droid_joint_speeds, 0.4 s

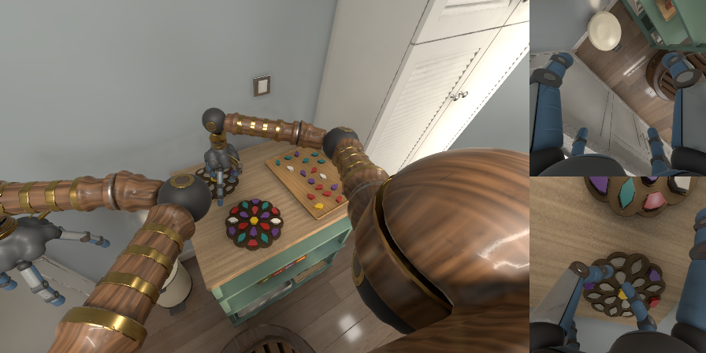R joints 45 74 -86 98 74 -95 -8, 711 -223 63, 1 0 -100, 52 85 1, 29, tips 0 -25 179, 146 0 157, 0 24 179, -146 0 158. L joints -45 79 87 116 -81 -97 20, 604 328 119, 0 0 -100, 0 -100 0, 195, tips 0 110 179, 110 0 179, 0 -110 179, -110 0 179. Torso joints 344. Base. Head -32 46. Camera 107 -45 709, 59 -37 -72, -53 -85 0

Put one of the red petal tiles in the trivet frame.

[0.50, -0.09, -0.02, 0.36, -0.05, -0.11, 0.48, 0.85, 0.000, 0.000, 0.000, 0.000, 0.000, 0.000, 0.000, 0.000, 0.000, 0.000, 0.000, 0.000, 0.00, 0.00, 0.00, 0.00, 0.00, 0.00, 0.00, 0.00, 0.000, 0.000, 0.000, 0.000, 0.000, 0.000, 0.000, 0.000, 0.000, 0.000, 0.000, 0.000, 0.001, 0.000, 0.000, 0.000, 0.00, 0.00]
